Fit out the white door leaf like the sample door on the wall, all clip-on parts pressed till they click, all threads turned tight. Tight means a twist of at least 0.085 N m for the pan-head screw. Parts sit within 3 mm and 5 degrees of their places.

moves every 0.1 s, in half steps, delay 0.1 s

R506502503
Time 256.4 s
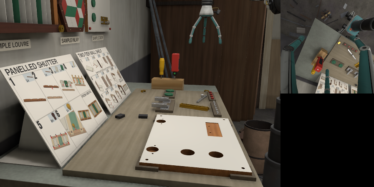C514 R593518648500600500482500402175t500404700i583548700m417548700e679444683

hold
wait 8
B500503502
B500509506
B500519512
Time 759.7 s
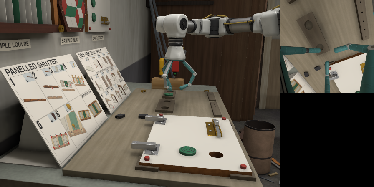C514 R534568529500600499544500410047t500470668i526515667m474515667e594496595

R506496632
R506496632502496500500
R506496632500496500500
R508498632500494500500
R508504630e558482522
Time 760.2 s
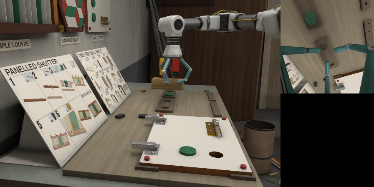C514 R535568558500600500547500412047t500470668i526515667m474515667e611490604

R507520626502496500500e550490517
R507538614502496500500
R506560590502494500500
R504572561
R504568531
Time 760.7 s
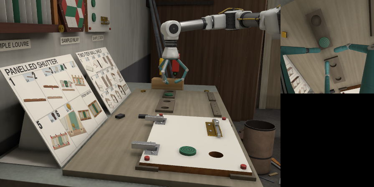C514 R536574584500600500551499414047t500470668i526515667m474515667e621487608

R502554512
R504530503
hold
R502500498
R503496496500498500500
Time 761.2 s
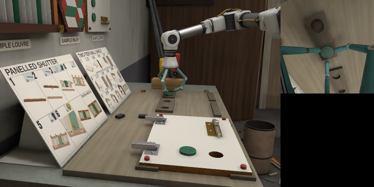C514 R536585589500600500552500414047t500470668i526515667m474515667e620487608

hold
hold
R502498498
R502502498
R500506498
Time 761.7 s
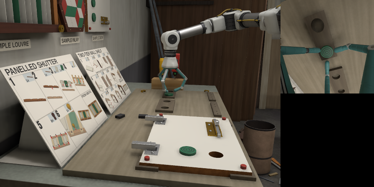C514 R536585588500600500552500415047t500470668i526515667m474515667e620487608

R501510496
R501512496
R503512496
R502510498
R502510498
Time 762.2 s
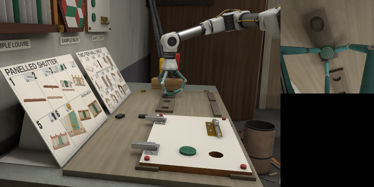C514 R536588588500600500552500415047t500470668i526515667m474515667e619488607

R502510498
hold
R502502498
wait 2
Rt500505500i496498500m504498500
hold
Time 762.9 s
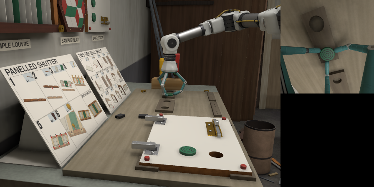C514 R536590588500600500552500415047t500470667i526515667m474515667e619488607

R503500496t500501500i499500500m504498500
Rt500501499i498499499m501499499
Rt500504498i495497498m504498498
Rt500504499
Ri496497498
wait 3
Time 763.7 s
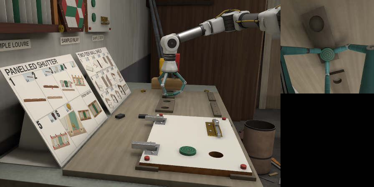C514 R536590588500600500552500415042t500473667i524514667m477513667e619488607

hold
hold
R503504496
R502508498
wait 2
R505504497
R505502497
R503498496
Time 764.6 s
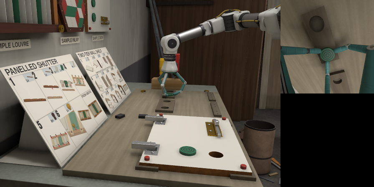C514 R535590588500600500552500415041t500473666i524514667m477514667e618488607

R503494496
R503490496
R503486496
hold
hold
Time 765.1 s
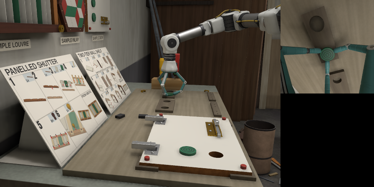C514 R536589588500600500552500415042t500473667i524514667m477513667e619488607

hold
Ri496498499m503497499
hold
hold
R502496498
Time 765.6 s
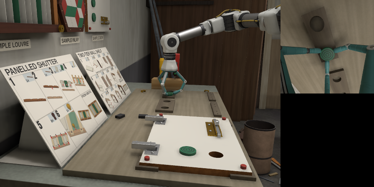C514 R536588588500600500552500415042t500472667i524514667m477513668e619488607

hold
R502494498
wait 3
R503492496
R505488497
R509484495
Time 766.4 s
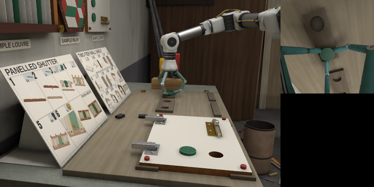C514 R536588588500600500552500415042t500472667i524514667m477513668e619488607

R517484490
R539488477
R561492464
R579496454
R581498455
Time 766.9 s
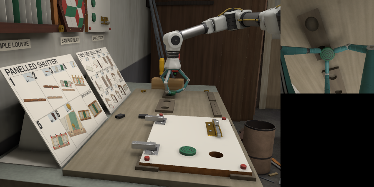C514 R541586585500600500552500415042t500473667i524514667m477513668e623486608

R563504464e535490507
R539510477
R520516487
R509518495
R505518497
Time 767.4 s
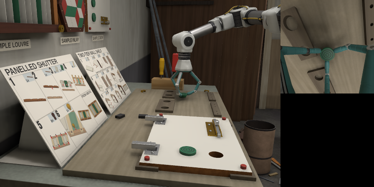C514 R552587578500600500552500415042t500473667i524514667m477513668e630483610

R502514498
R500508498
R502504498
hold
Ri497497499m503498498
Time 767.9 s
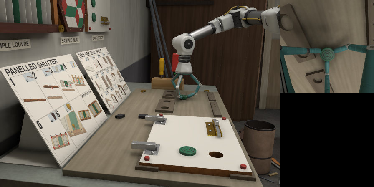C514 R553590578500600500552500415041t500473667i524514667m477513667e629483609

R502498498
R502494498
hold
hold
hold
R502502498
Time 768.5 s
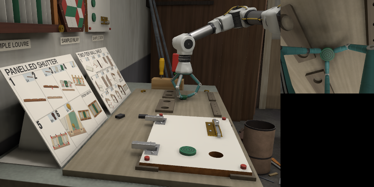C514 R553590578500600500552500415042t500473667i524514667m477513666e629483609

R502506498
hold
R502502500
R502490500
R502476498
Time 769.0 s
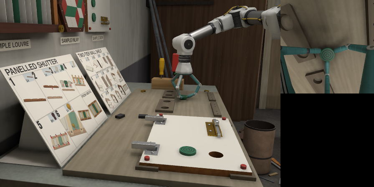C514 R553590578500600500552500415041t500473667i524514667m477513666e629483609

R502462498500498500500
R503450494500496500500
R502432484500488500500
R501418466500480500500t500504498m502498500
R501420434500472500500
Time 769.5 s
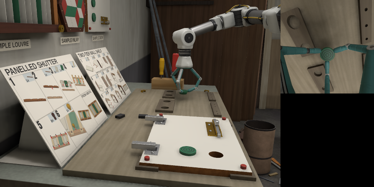C514 R553581577500600500556500417042t500473667i524514667m477513666e631482610

R501436401500468500500
R499460375500466500500
R498480365500466500500
R499492359500466500500
R499498361500466500500
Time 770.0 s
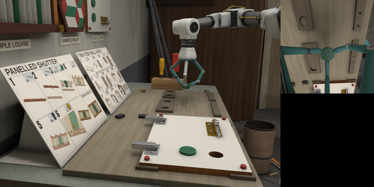C514 R552571557500600500572500431042t500473667i524514667m476513667e624484608

R499498359500464500500
R499498361498464500500
R499498359498466500500
R499498359498466500500e395538439
R501498359500466500500e393536427
